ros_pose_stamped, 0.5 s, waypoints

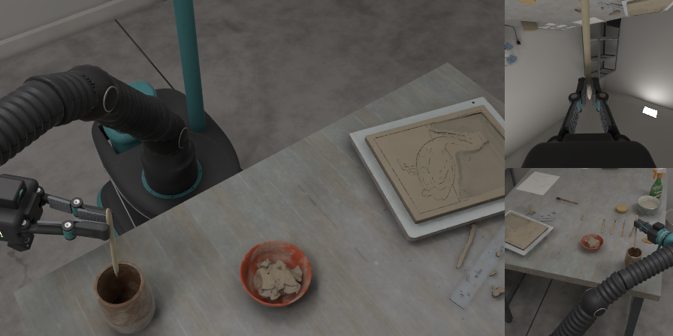R 560 -287 1075, 64 76 -14, -76 65 0, 8. Camera 960 -326 1640, -51 34 -79, 56 83 0
pose: {position: {x: 0.5599, y: -0.2874, z: 1.0750}, orientation: {x: -0.318, y: 0.685, z: 0.276, w: 0.594}}
gripper: {position: 0.0079}

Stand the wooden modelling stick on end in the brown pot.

pose: {position: {x: 0.5655, y: -0.2791, z: 0.9950}, orientation: {x: -0.318, y: 0.685, z: 0.276, w: 0.594}}
gripper: {position: 0.0000}
